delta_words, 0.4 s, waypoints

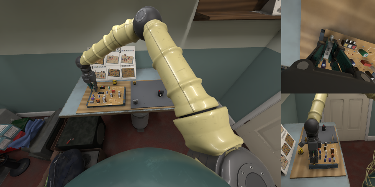R -376 565 605, -1 100 0, 100 1 7, 13. Camera 627, 0 72 70, 100 0 0

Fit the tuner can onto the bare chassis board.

R up 2 near 1 tipnear 1 open 15
